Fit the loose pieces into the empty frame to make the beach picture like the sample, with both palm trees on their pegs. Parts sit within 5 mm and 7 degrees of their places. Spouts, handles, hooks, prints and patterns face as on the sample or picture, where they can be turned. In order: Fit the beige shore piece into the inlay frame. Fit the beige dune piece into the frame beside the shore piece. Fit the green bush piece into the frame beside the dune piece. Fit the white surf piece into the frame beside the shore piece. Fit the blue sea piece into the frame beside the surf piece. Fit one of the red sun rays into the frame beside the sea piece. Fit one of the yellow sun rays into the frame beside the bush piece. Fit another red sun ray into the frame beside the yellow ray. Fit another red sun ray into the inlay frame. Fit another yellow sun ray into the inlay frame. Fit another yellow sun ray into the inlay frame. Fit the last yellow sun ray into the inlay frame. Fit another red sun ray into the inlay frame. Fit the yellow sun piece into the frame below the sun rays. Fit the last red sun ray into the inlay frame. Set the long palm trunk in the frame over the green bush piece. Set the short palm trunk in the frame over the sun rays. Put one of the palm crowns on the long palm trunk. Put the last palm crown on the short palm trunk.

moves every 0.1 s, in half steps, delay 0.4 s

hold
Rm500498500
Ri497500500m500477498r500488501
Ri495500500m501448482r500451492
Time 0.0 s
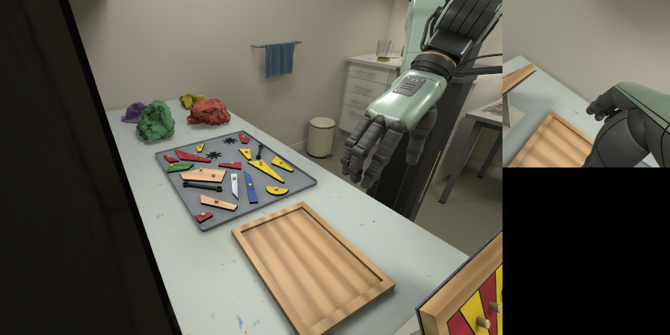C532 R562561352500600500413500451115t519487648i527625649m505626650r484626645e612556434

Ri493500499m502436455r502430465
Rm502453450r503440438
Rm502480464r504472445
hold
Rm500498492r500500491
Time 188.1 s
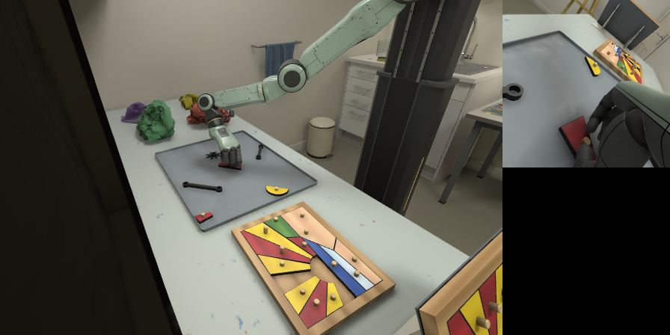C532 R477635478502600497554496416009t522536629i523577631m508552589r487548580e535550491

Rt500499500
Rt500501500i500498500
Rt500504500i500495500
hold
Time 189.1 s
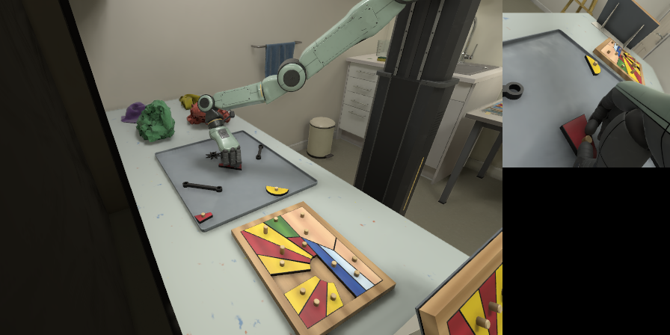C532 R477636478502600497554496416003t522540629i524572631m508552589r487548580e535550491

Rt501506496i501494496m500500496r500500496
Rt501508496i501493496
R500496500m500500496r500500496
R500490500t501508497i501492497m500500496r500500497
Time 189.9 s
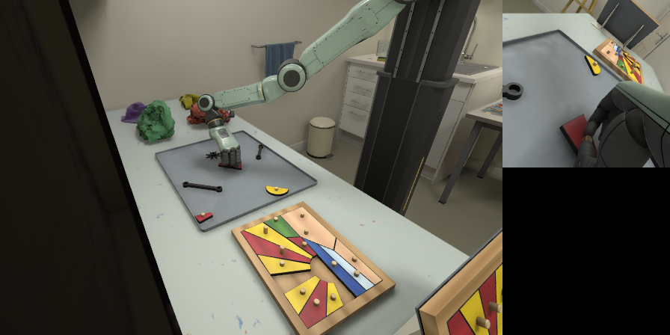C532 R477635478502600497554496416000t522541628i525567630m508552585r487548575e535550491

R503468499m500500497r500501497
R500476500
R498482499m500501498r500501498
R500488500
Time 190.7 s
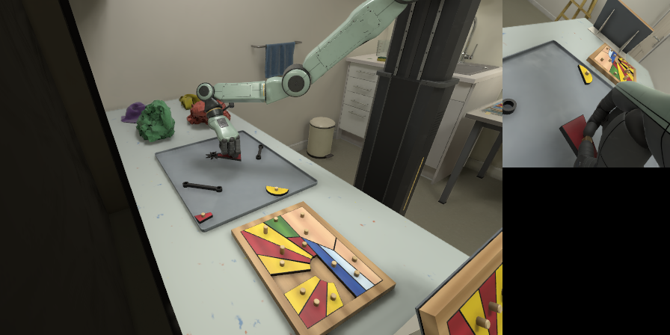C532 R477625478502600497554496416000t522541628i525567631m508553577r487550569e539555490

R508498475500514500500
R515498459500524500500
R519496445500532500500
R524496432498540499500
R527496422497546501500
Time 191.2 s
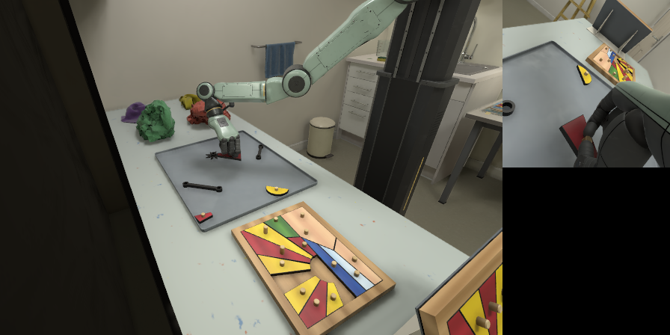C532 R477624477502600497552496415000t522541628i525567631m508554575r487552568e540556490

R530496413497552501500
R533494407498556499500
R534494406497556501500
R534496404497556501500
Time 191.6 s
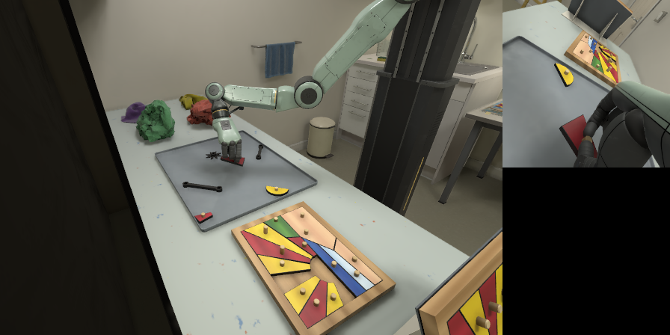C532 R482623465501600497530496405000t522541628i525567631m508554575r487552568e552566486

R533498403497556501500
R531498407497556503500i501492495
R530498413497554503500
R529500417498550504500
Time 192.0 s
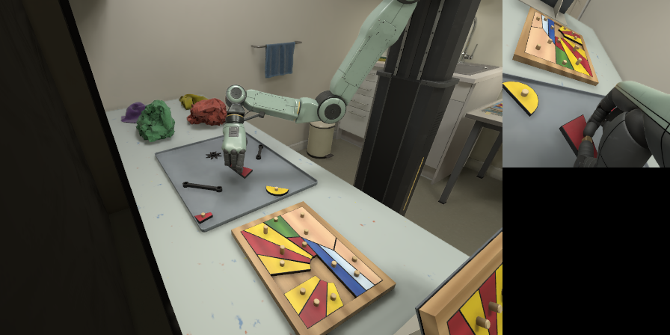C532 R488622445499600496489496401000t522541628i525567631m508554575r487552568e572577479

R525502421499546502500
R523502425499544502500
R523500430499542502500
R525500430499540502500
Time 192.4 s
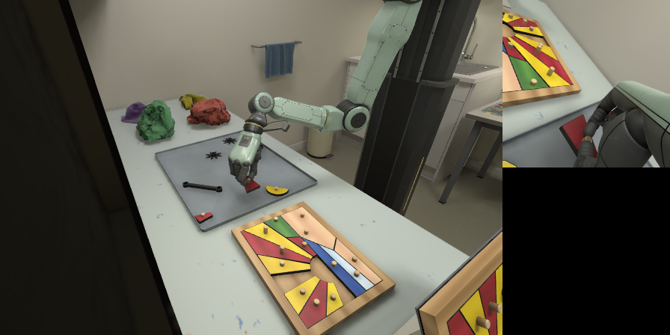C532 R495621424497600495449495414000t522541628i525567631m508554575r487552568e590583475

R523500430499540502500
R523500431499540502500
R523502431497542501500
R522500427497542501500
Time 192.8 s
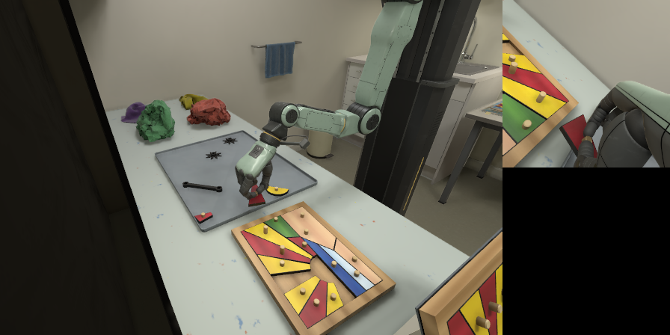C532 R501621407495600497423494437000t522541628i525567630m508554575r487552568e598584472

R524500423500544500500
R526502418500548500500
R529504412500552500500
R527504416500548500500
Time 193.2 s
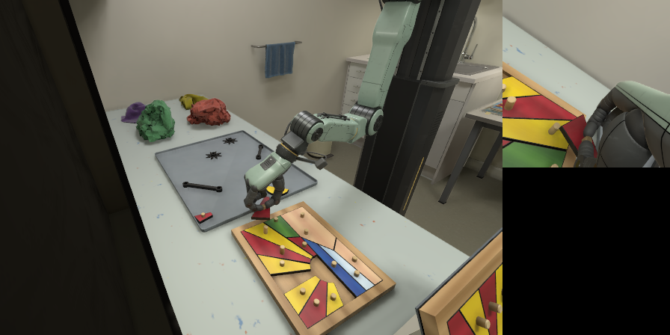C532 R506622392493600498407493464000t522541628i525567630m508554575r487552568e598584466

R524502423500544500500
R523502431500542500500
R520500437498538499500
R518502442499534497500
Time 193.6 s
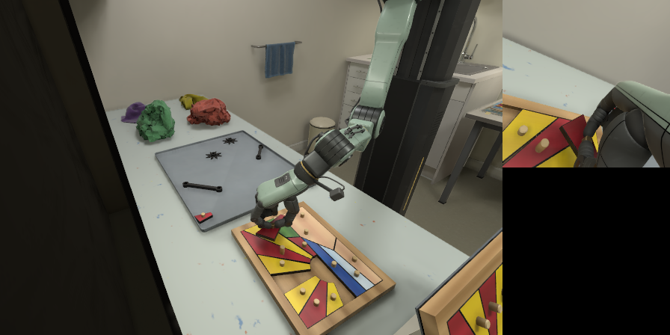C532 R512622374492600501400492501000t522541628i525567630m508554575r487552568e592579449

R517502451501530498500
R514502456500526500500
R511502463500520500500
R508500475500514500500
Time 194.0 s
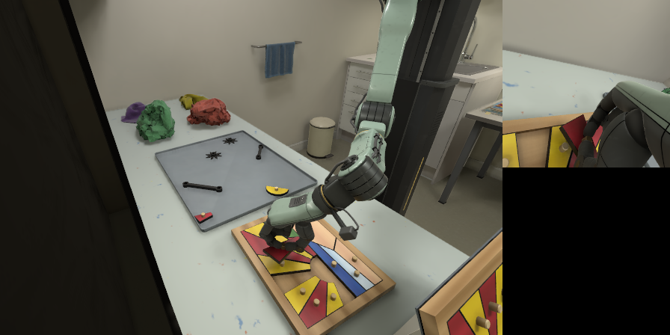C532 R517623358493600503406492532000t522541628i525567630m508554575r487552568e588569428

R505500487498508499500
R503500493499504497500
hold
hold
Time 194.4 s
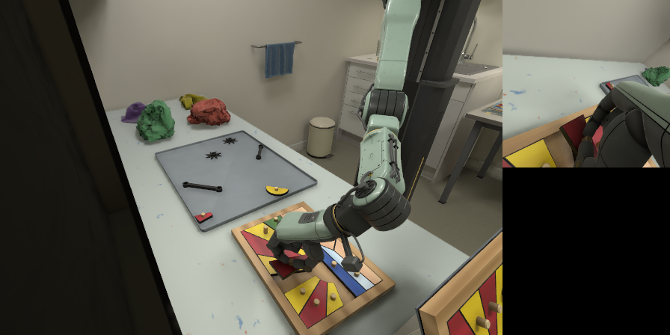C532 R520624348493600505414492551000t522541628i525567630m508554575r487552568e584555412

hold
R500498500
Re502510501
Re503520503
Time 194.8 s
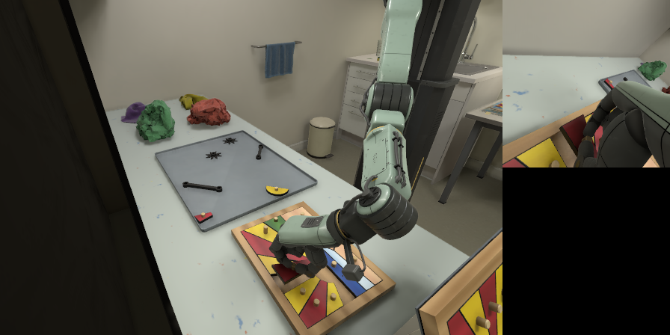C532 R521623346494600505417493555000t522541628i525567630m508554575r487552568e583551408

Re502528505
Re502532505
R500498500e503538503
Re501540503
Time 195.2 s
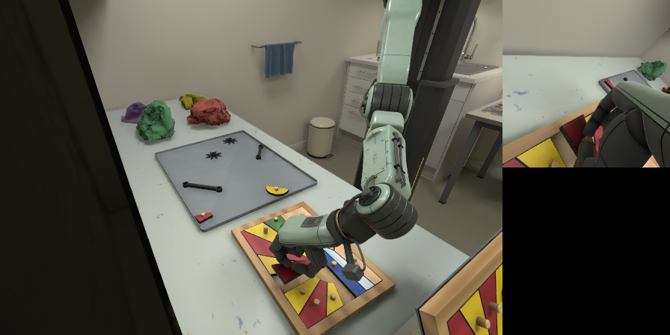C532 R521623346495600505416493555000t522541628i525567630m508554575r487552568e583552408

Re501540503
Re500540500
Re500540500
Re501536498
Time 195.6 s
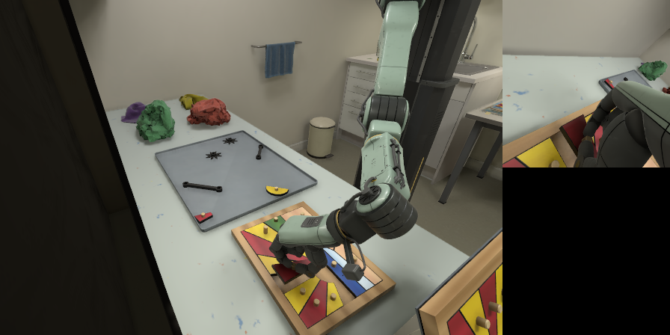C532 R521623346495600505416493554000t522541628i525567630m508554575r487552568e584559410

Re499532497
R500500500e499526497
R500502500e499520497
Re501512498
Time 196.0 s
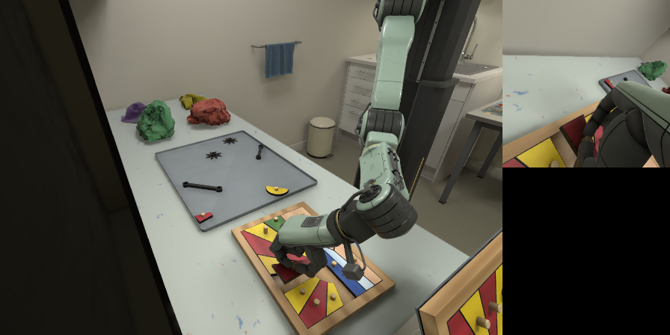C532 R521623346494600505416493555000t522541628i525567630m508554575r487552568e584568410

hold
hold
hold
hold
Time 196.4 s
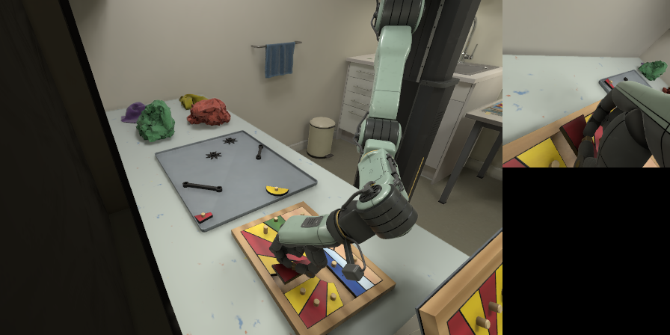C532 R521624346495600505416493554000t522541628i525567630m508554575r487552568e584574410

R499504502499502502500
R497508503
R499516502
R500520500
R500520500
R500518500
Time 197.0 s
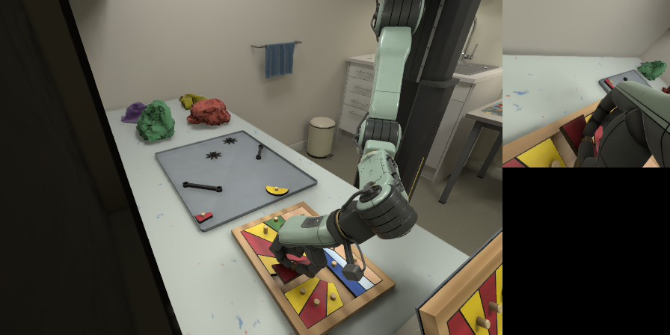C532 R521624346494600505417492555000t522541628i525567630m508554575r487552568e584575410

R500514500
R500508500
R500504500t501508498i502491495
hold
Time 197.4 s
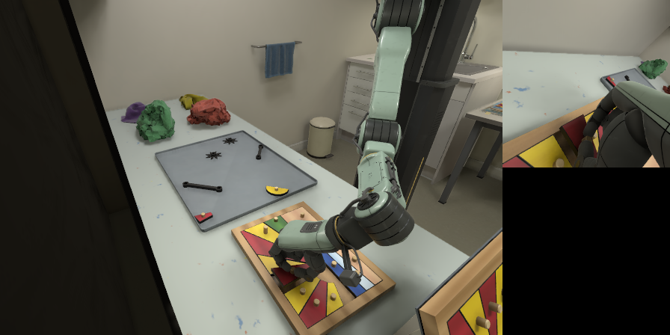C532 R521628346494600505417492555000t522541628i525567630m508554575r487552568e584575410

hold
hold
R501500503
R501504503501502498500
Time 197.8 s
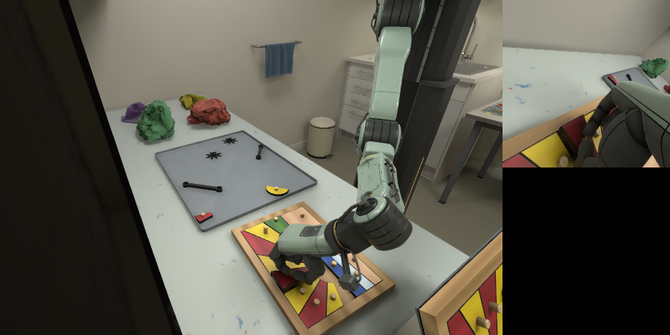C532 R521630346494600505417492555000t522541628i525567630m508554575r487552568e584575410

R501506503
hold
R500502500
hold
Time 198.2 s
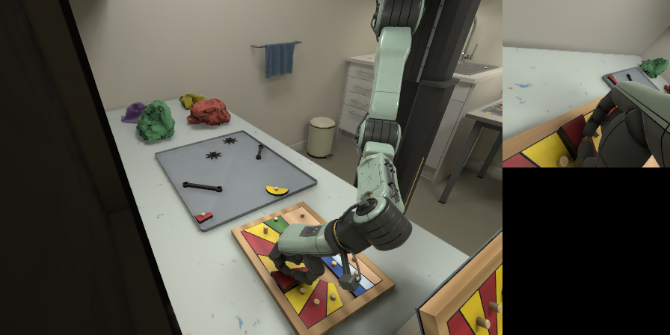C532 R521630346494600505417492555000t522542629i525567631m508554575r487552568e584575410

hold
hold
R500500500500502500500
R500500500503502499500
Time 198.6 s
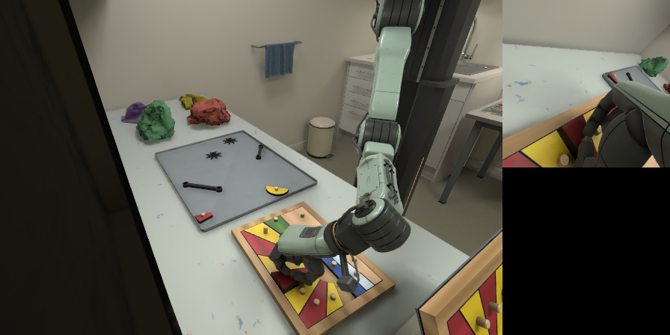C532 R521631346495600505417493556000t522542629i525567631m508554575r487552568e584575410

R501502498503502499500
R501504498
R500506500
R499508502
R499508502
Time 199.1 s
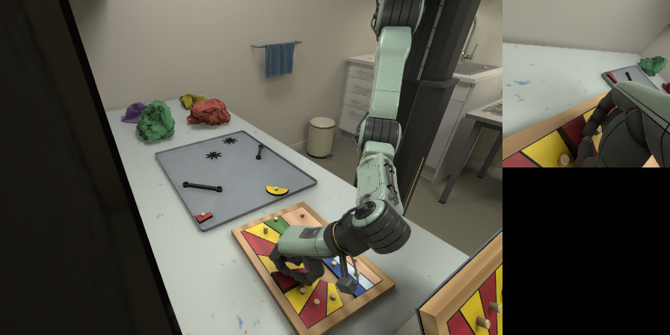C532 R521631346495600506418492557000t522542629i525567631m508554575r487552568e584574409

hold
R498504499
R498504499500498500500
R499502502
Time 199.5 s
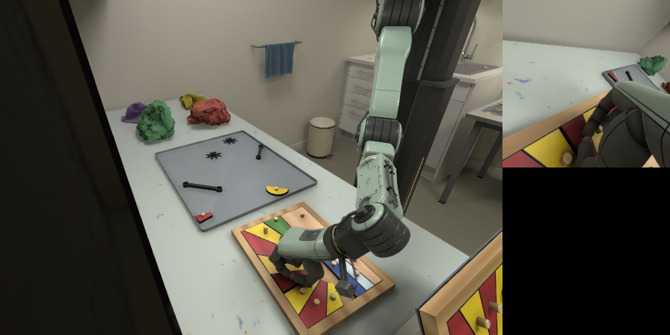C532 R521633346495600506418492557000t522542629i525567631m508554575r487552568e583573408

hold
R500500500
hold
hold
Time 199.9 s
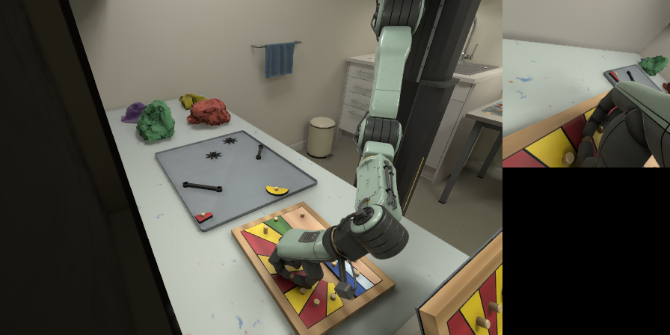C532 R521634346495600506418492556000t522542629i525567631m508554575r487552568e583573408

R500498500t501504498i501495497
R500496500t501500500i500499500
Rt500499500i500501500
hold
Rt500499500i500501500
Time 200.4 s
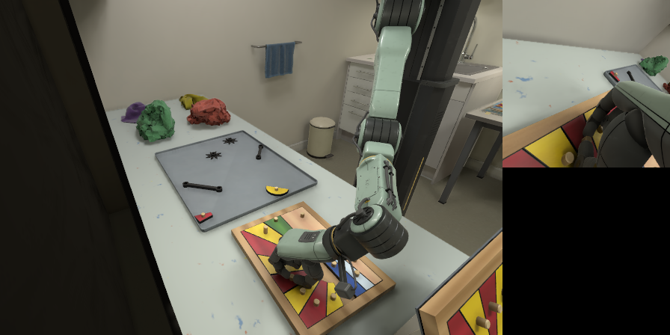C532 R521634346495600506418492556000t522542629i525567631m508554575r487552568e583574409

Ri500501500
R500498500t500495499i499505499m500500501r500500501
R500490500t500493500i499509499m500499506r500498505
R500482500t500495500i499507500m500498509r500499506
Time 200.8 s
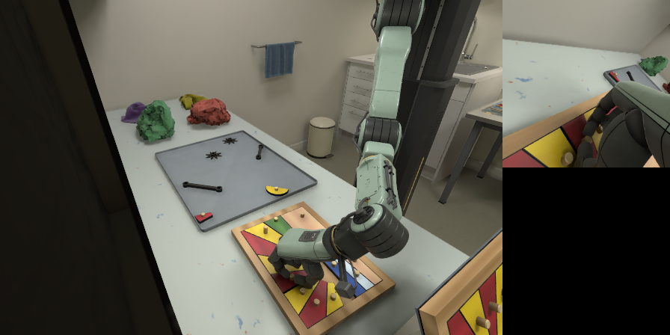C532 R521633346495600506418492556003t522540629i525569631m508554575r487552568e583574409

R500476500t500499500m500498509r500499506
R500470504t500502500m500500507r500499506
R500472515501496498500m500500505r500498505
R498480530501490498500r500499504
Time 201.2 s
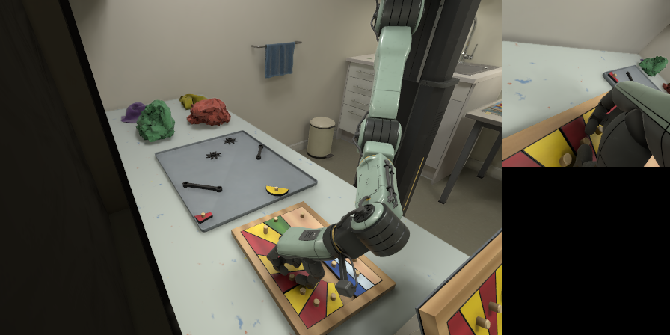C532 R521632346495600506418492556011t522534629i524575630m508554579r487550571e583574409

R498488545500484500500m500500502
R498492556498480499500r500500501
R499492563498478499500
R499494569500476500500
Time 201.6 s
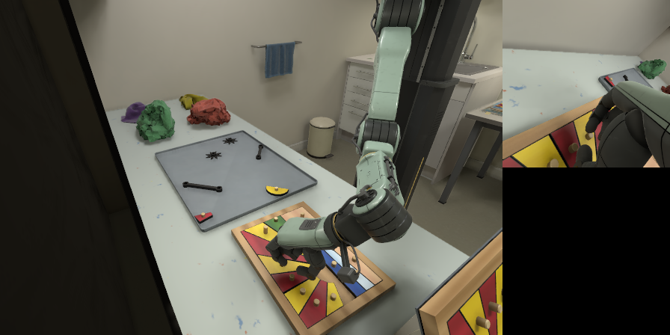C532 R521626348496600506416493554010t522535629i524577631m508552588r487549578e584576410

R499496574500474500500
R499498580498472499500
R497498590498470499500
R498498592500468500500
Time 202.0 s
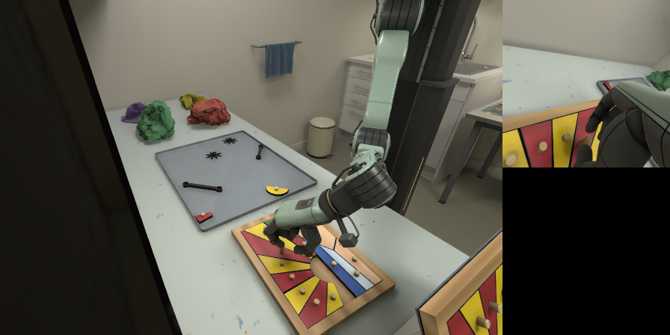C532 R521624361495600504409494540010t522536629i524577631m508552589r487549580e587588424

R498498592500468500500
R498500592499468497500
R498502592499466497500
R498504592500468500500
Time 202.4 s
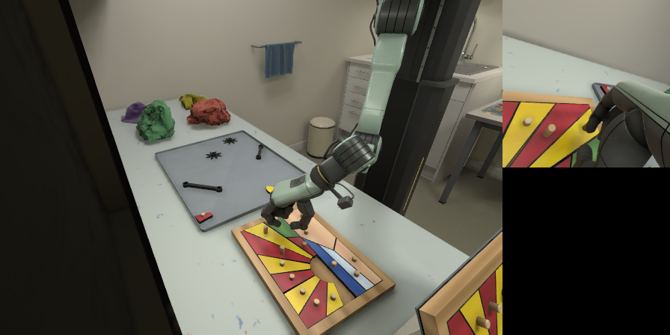C532 R520623380495600502402495519010t522536629i524577631m508552589r487549580e592599444

R498504592500468500500
R498506591500468500500
R497506588502470501500
R497508584502470501500
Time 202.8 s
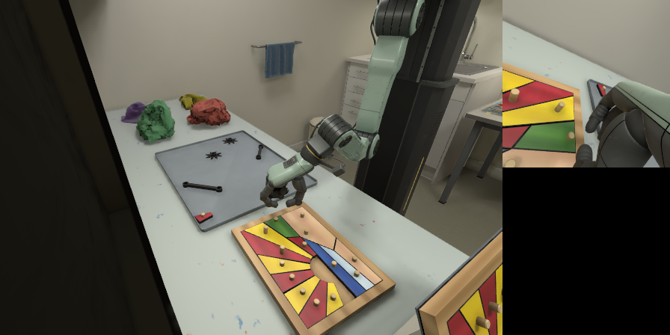C532 R520623400496600500400496493010t522536629i524577631m508552589r487549580e599606464

R498510577500472500500
R499512563500478500500
R499514548502484501500
R499512532502490501500
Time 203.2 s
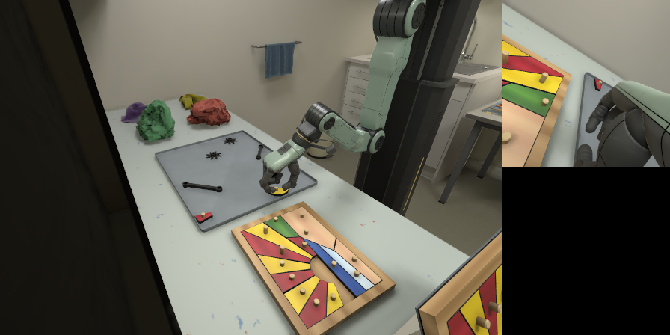C532 R519624421496600499405496469010t522536629i524577631m508552589r487549580e610608478

R499510517500494500500
R499508508
hold
hold
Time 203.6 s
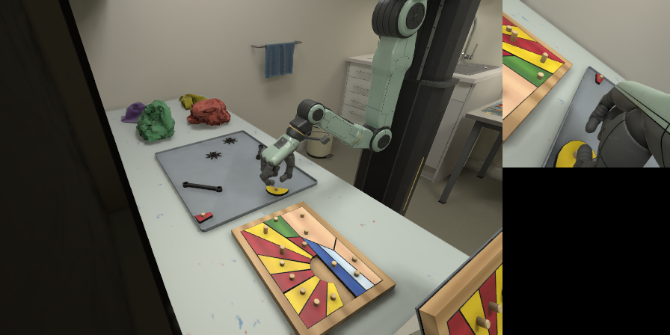C532 R519627433496600498411496454010t522536629i524577631m508552589r487549580e617607482

R500510500
R498520499
R498526499
R499526497
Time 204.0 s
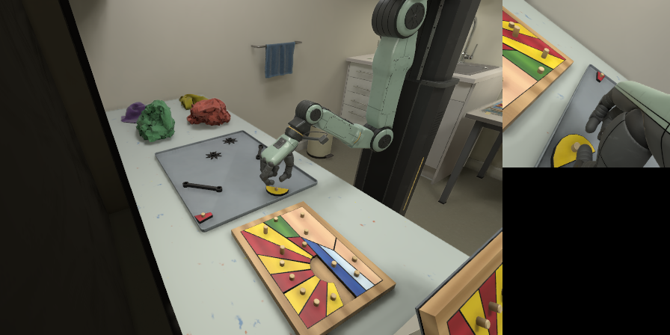C532 R519628435496600498412496452010t522536629i524577631m508552589r487549580e619607482

R501522498502498501500
R500516500
R500510500500500500500
R500506500
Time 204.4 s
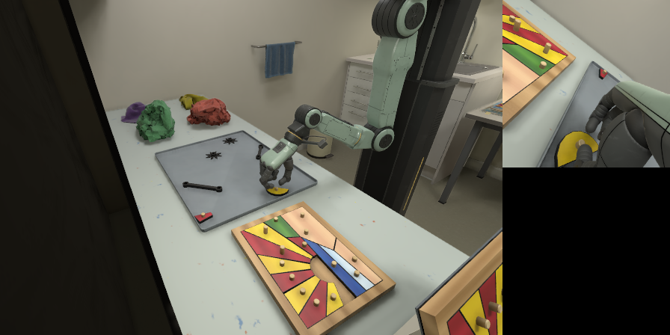C532 R519632435496600498412496452010t522536629i524577631m508552589r487549580e620607483

hold
hold
R500500500
hold
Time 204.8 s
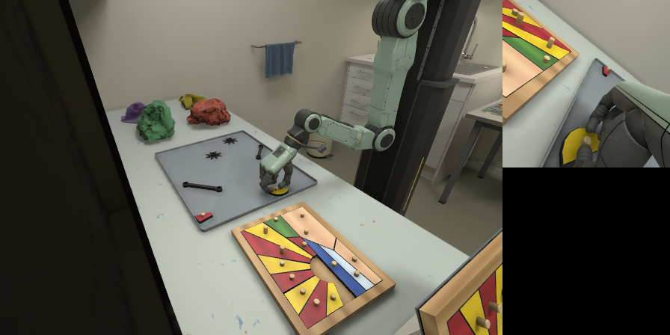C532 R519636435496600498413496452010t522536629i524577631m508552589r487549580e621607483

Rt500501500i500498500
Rt500504500i500495500
Ri500495500
Ri500495500
Rt500502500i500495500
Ri501495500
Rt500497500i501495500
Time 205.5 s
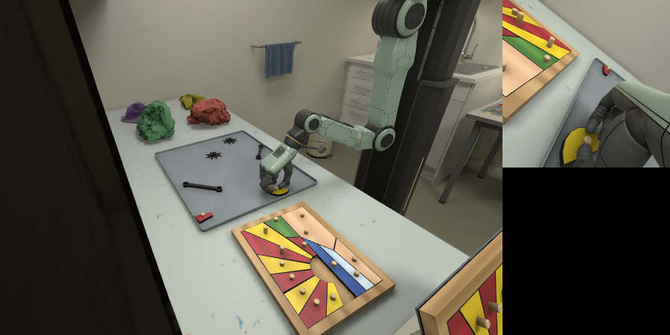C532 R519636435496600498413496452006t522538629i524574631m508552589r487549580e621607483

Rt500499500i500499500
Rt500503498i500497498m500500499r500500499
Rt501508497i501495496m500500496r500500496
Rt501510496i501492495
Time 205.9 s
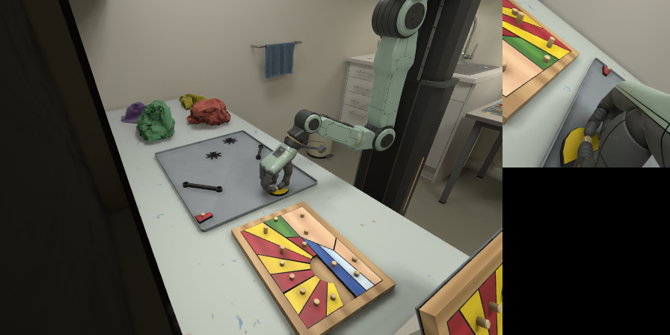C532 R519636435496600498413496452002t522540629i524569631m508552589r487549580e621607483

R500496500t501508497m500500496r500500496
R500490500t501508497m500500496r500500497
R500484500m500500496r500500497
R502478501m500500496r500500497
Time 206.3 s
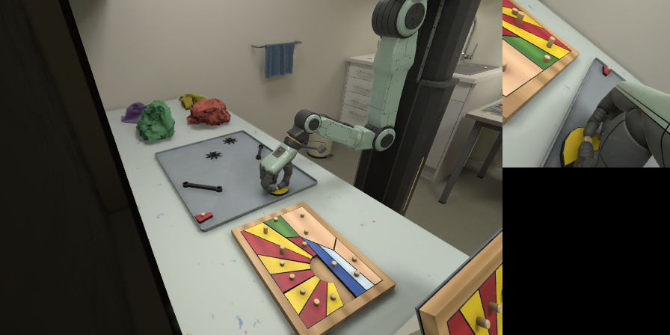C532 R519636435496600498413496452000t522541628i525567630m508553587r487549577e621607483

R500470500m500500496r500501497
R500466500
R500470500m500500497r500501497
R500474500
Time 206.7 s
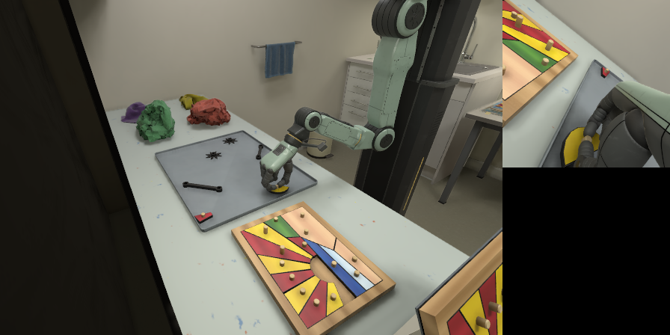C532 R519633435496600498413496452000t522541628i525567630m508553582r487549573e621607483

R500482500m500501498r500501498
R500490500
R500496500m500501499r499502499
hold
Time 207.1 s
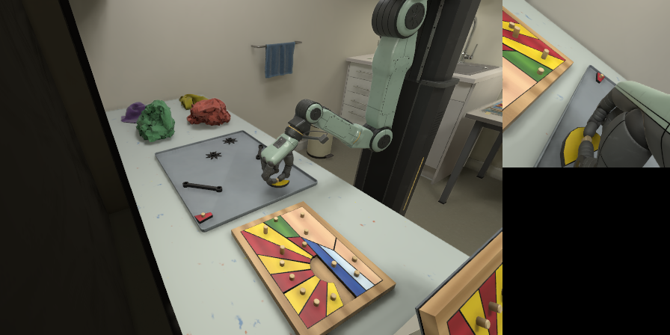C532 R519626435496600498413496452000t522541628i525567630m508553578r487550570e618607482

hold
R503498482500506500500
R510494461500512500500
R515492443500516500500
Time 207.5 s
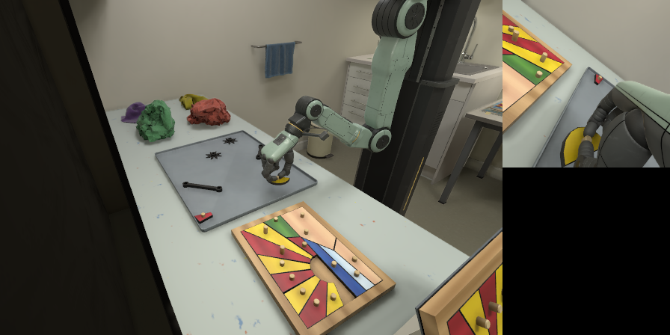C532 R519624435496600498413496452000t522541628i525567630m508554576r486552568e617607481

R518492432500518500500
R519494424500522500500
R521494420500522500500
R523492414500522500500
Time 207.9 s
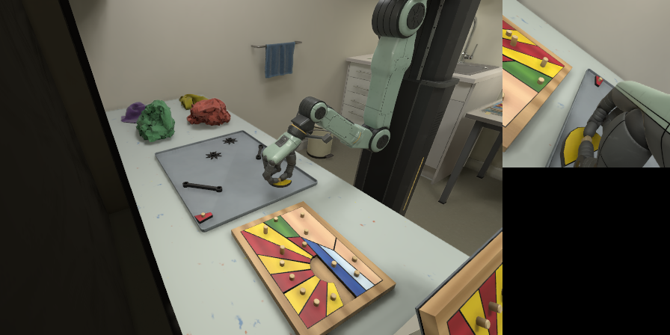C532 R520624429496600499410496457000t522541628i525567630m508554576r486552568e616608482

R524494408500526500500
R525496404500528500500
R526498402500528500500
R524498402500528500500
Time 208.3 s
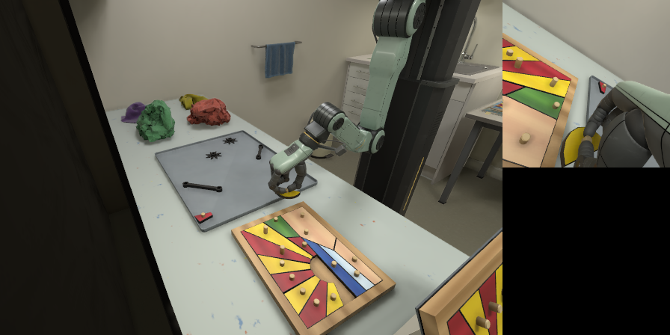C532 R525622412496600500404496473000t522541628i525567630m508554576r486552568e610608478

R524500402500526500500
R526502402500526500500
R525504404500528500500
R524504408500528500500
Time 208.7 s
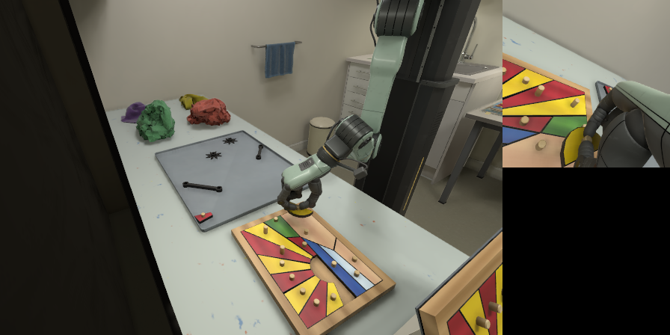C532 R530621390495600501400495494000t522541628i525567630m508554576r486552568e602606464

R522504414500524500500
R518506427498520499500
R514508447498514499500
R509512463498510499500
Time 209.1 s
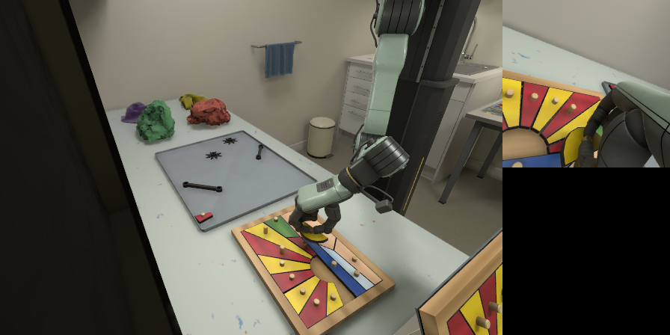C532 R536622369495600503401494516000t522541628i525567630m508554576r486552568e598600444

R505518478498506499500
R502520490
R502520496
R500518500500500500500
